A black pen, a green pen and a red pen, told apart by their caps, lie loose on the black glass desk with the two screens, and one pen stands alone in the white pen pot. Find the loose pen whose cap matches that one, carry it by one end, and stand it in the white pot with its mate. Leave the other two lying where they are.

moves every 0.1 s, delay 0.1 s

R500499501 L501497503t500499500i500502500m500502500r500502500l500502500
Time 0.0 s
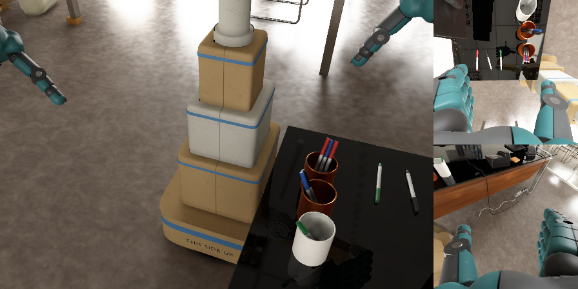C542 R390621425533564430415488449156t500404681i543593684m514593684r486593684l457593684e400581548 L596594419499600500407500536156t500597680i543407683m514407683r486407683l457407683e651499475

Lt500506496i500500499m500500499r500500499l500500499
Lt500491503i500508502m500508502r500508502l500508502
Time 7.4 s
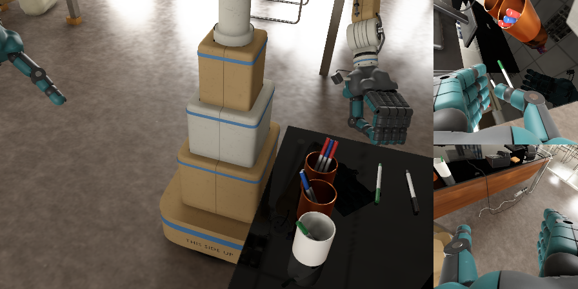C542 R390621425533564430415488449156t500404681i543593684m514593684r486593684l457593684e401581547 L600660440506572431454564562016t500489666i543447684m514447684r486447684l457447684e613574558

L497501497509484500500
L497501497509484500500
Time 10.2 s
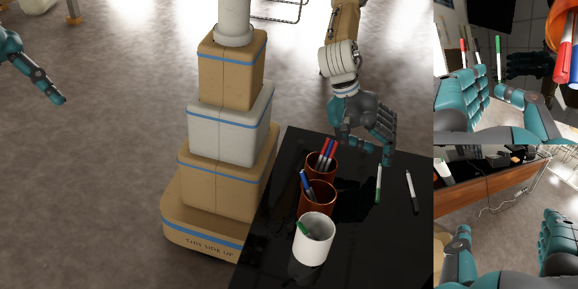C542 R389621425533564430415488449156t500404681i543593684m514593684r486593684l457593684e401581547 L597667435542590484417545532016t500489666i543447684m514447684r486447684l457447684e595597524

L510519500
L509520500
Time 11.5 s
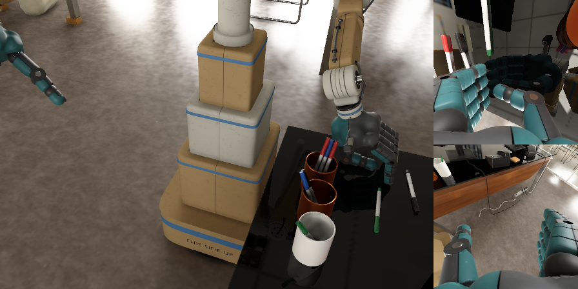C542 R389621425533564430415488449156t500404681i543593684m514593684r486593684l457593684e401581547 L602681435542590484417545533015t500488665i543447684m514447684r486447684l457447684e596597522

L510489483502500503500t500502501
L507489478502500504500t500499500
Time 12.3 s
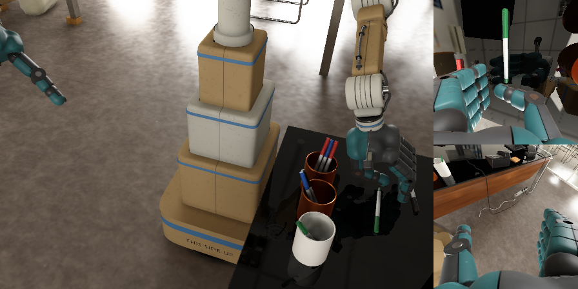C542 R390621425533564430415488449156t500404681i543593684m514593684r486593684l457593684e401581547 L603677416534593487413536534016t500489666i543447684m514447684r486447684l457447684e603595502

L494506491
L497505495
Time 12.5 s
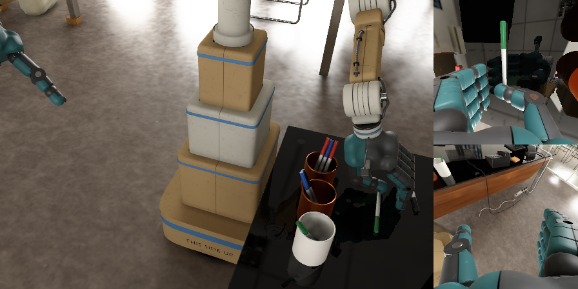C542 R390621425533564430415488449156t500404681i543593684m514593684r486593684l457593684e401581547 L601679413534593487413536534015t500489665i543447684m514447684r486447684l457447684e600595498

L500505500t500503502
L501503503t500506505
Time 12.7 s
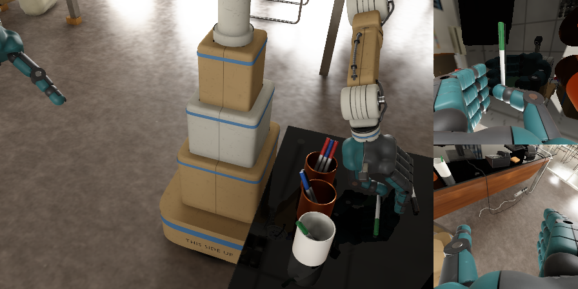C542 R389621425533564430415488449156t500404681i543593684m514593684r486593684l457593684e401581548 L600679411534593487414537534013t500486663i543447684m514447684r486447684l457447684e599596497

L504503507t500510507
L506503513t500513509
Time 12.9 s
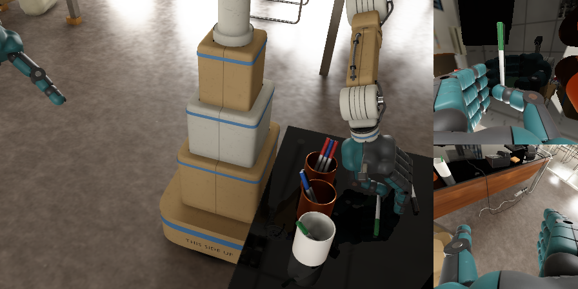C542 R389621425533564430415488449156t500404681i543593684m514593684r486593684l457593684e401581547 L600680411534593486414537534012t500486663i543447684m514447684r486447684l457447684e599596497

L509503520t500516511
L510504525501500499500t500518512
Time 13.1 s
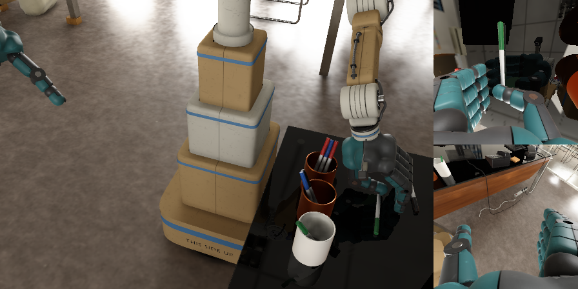C542 R389621425533564430415488449156t500404681i543593684m514593684r486593684l457593684e401581547 L601679413534593486414537534014t500487663i543447684m514447684r486447684l457447684e600596499

L511505528500500498500t500518512
L512507528500499497500
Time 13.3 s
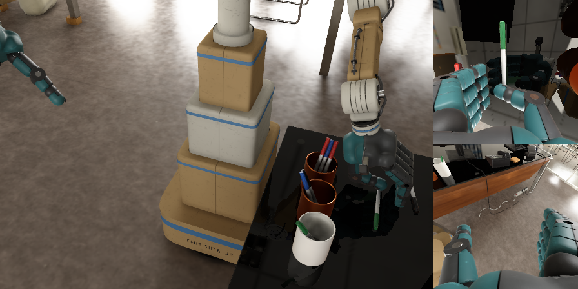C542 R389621425533564430415488449156t500404681i543593684m514593684r486593684l457593684e401581547 L602679416535593485414538535016t500490665i543447684m514447684r486447684l457447684e601596503

L513508529500499497500t500514510
L512508529500499497500t500512509
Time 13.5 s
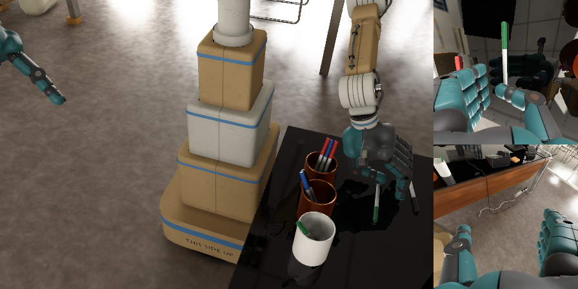C542 R389621425533564430415488449156t500404681i543593684m514593684r486593684l457593684e401581547 L604678421537591484415541534018t500491667i543447684m514447684r486447684l457447684e602595508

L512509526500499497500t500509507
L510508522t500507506
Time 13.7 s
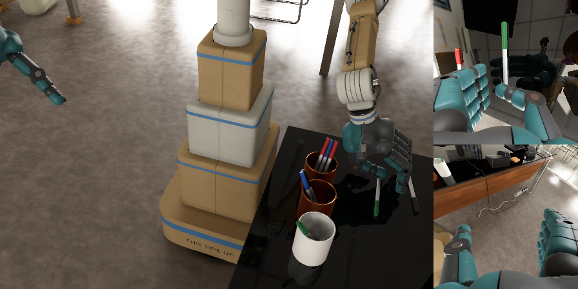C542 R389621425533564430415488449156t500404681i543593684m514593684r486593684l457593684e401581547 L606678426540590483416543534018t500491667i543447684m514447684r486447684l457447684e602595514

L506504517t500506504
L502499511t500505503
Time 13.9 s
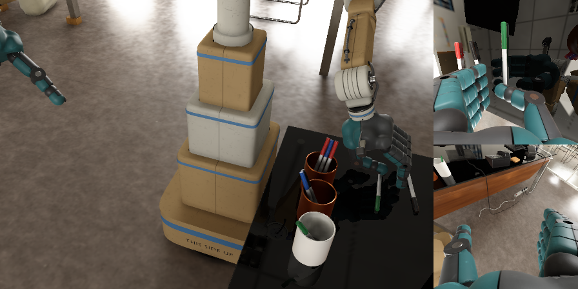C542 R389621425533564430415488449156t500404681i543593684m514593684r486593684l457593684e401581547 L607678429541589482417545533017t500490667i543447684m514447684r486447684l457447684e602595517

L497495507t500504502
L491493507t500502500
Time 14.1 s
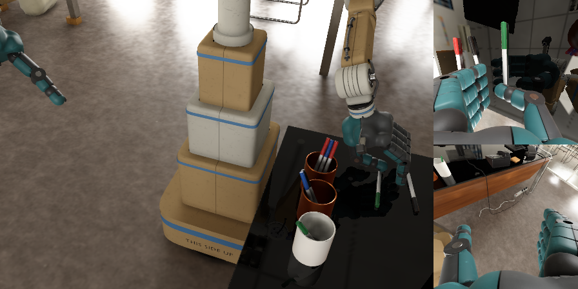C542 R390621425533564430415488449156t500404681i543593684m514593684r486593684l457593684e401581547 L608678432541590483417544533018t500491667i543447684m514447684r486447684l457447684e602595519

L488494506t500498498
L489497505t500497497
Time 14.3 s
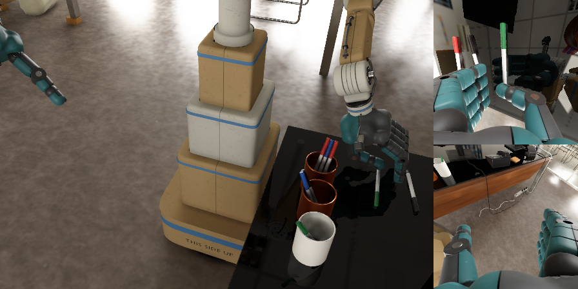C542 R390621425533564430415488449156t500404681i543593684m514593684r486593684l457593684e401581547 L606677433541590484417544533020t500493668i543447684m514447684r486447684l457447684e601595520

L493499503t500497498
hold
